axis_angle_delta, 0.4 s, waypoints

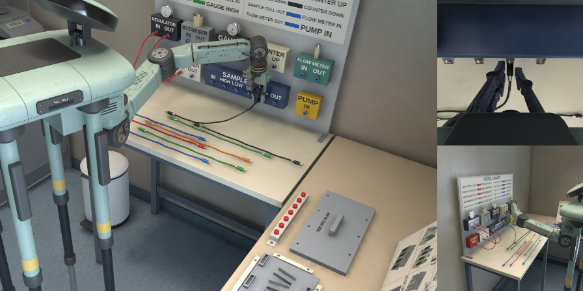R 902 -62 117, 27 7 -96, 27 -96 1, 20. Base. Camera -470 -1131 984, 62 57 -54, 71 -70 8

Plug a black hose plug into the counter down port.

position: -0.3 -0.1 0.5; rotation: -0.25 0.96 -0.12 0.1
